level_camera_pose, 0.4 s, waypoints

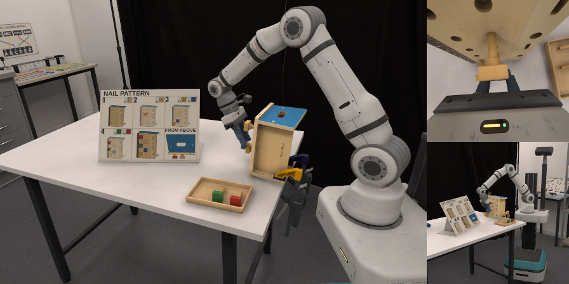R 104 468 1001, 40 89 -20, -47 1 -88, 32. Base. Camera 570, -2 43 90, 100 4 0
R526617500540589480453501412032 B500500500

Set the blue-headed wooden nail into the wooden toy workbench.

R527617500540589480453501412022
